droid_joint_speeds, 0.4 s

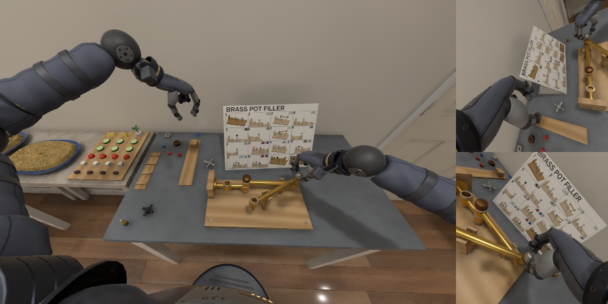R joints 64 64 -73 124 57 -60 35, 483 -195 145, 0 0 -100, 88 48 0, 23, tips 12 28 124, 25 65 125, 6 67 126, -10 43 56, -22 42 51. L joints 100 60 -83 103 100 -67 -1, 540 220 322, 0 -1 -100, -71 71 0, 34, tips 15 -22 124, 24 -71 125, 6 -71 126, -10 -41 65, -21 -39 59. Torso joints 760. Base. Camera 128 13 611, 67 11 -73, 16 -99 0

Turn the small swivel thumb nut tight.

[0.00, 0.00, 0.00, 0.00, 0.00, 0.00, 0.00, 0.67, 0.006, -0.007, 0.000, -0.001, 0.012, 0.000, -0.001, 0.004, 0.000, 0.000, -0.007, 0.017, 0.000, -0.004, 0.012, 0.00, 0.00, 0.00, 0.00, 0.00, 0.00, 0.00, 0.65, 0.000, 0.000, 0.000, 0.000, 0.000, 0.000, 0.000, 0.000, 0.000, 0.000, 0.000, 0.000, 0.000, 0.000, 0.000, 0.000, 0.000, 0.000, -0.002]
